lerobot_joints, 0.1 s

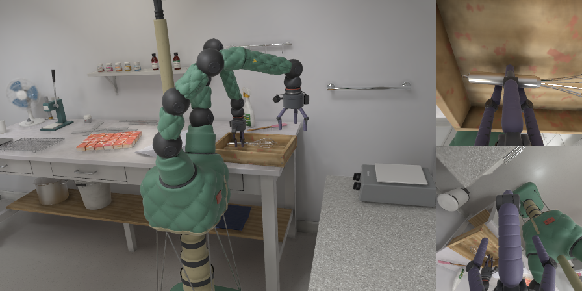R joints -36 26 19 75 -17 73 42, 488 81 1196, 0 0 -100, 0 -100 0, 102. L joints 76 -6 26 121 -15 20 55, 111 516 949, 0 0 -100, 88 47 0, 30. Torso joints 292. Camera 725 -1412 1677, -34 88 -34, 94 33 -8
{"right_j1.pos": -35.5, "right_j2.pos": 26.0, "right_j3.pos": 19.0, "right_j4.pos": 74.6, "right_j5.pos": -17.0, "right_j6.pos": 73.0, "right_j7.pos": 42.3, "right_grip.pos": 100, "left_j1.pos": 75.8, "left_j2.pos": -6.5, "left_j3.pos": 25.8, "left_j4.pos": 121.4, "left_j5.pos": -14.5, "left_j6.pos": 20.2, "left_j7.pos": 55.3, "left_grip.pos": 30, "t1.pos": 292.0}

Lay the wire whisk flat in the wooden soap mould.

{"right_j1.pos": -35.5, "right_j2.pos": 26.0, "right_j3.pos": 19.0, "right_j4.pos": 74.6, "right_j5.pos": -17.0, "right_j6.pos": 73.0, "right_j7.pos": 42.3, "right_grip.pos": 100, "left_j1.pos": 72.3, "left_j2.pos": -6.1, "left_j3.pos": 28.6, "left_j4.pos": 121.5, "left_j5.pos": -19.1, "left_j6.pos": 17.6, "left_j7.pos": 60.7, "left_grip.pos": 0, "t1.pos": 292.0}
